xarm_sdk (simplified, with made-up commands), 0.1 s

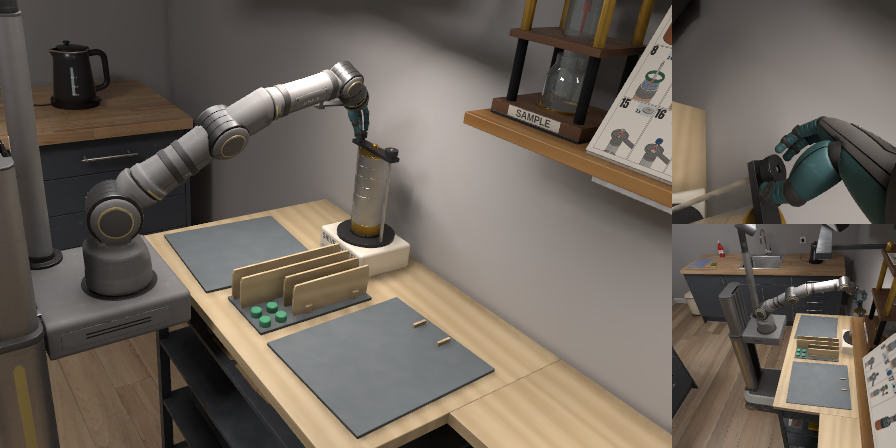R 697 57 1175, 28 2 -96, 73 65 22, 37, tips 13 14 105, 20 64 105, 5 64 105. Base. Camera -255 -1155 1663, 54 72 -44, 82 -56 8
arm.set_servo_cartesian([696.8, 56.5, 1174.5, 167.0, 9.6, 129.6])
arm.set_gripper_position(390)
arm.move_thumb(12.5, 14.4, 104.6)
arm.move_index(20.2, 63.7, 105.3)
arm.move_middle(5.2, 64.2, 105.1)
base.move(0.0, 0.0, 0.0)

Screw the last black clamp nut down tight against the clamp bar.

arm.set_servo_cartesian([696.3, 55.4, 1173.4, 167.2, 9.8, 131.8])
arm.set_gripper_position(392)
arm.move_thumb(12.7, 14.6, 104.6)
arm.move_index(20.2, 63.8, 105.3)
arm.move_middle(5.1, 64.3, 105.0)
base.move(0.1, -0.1, 0.0)
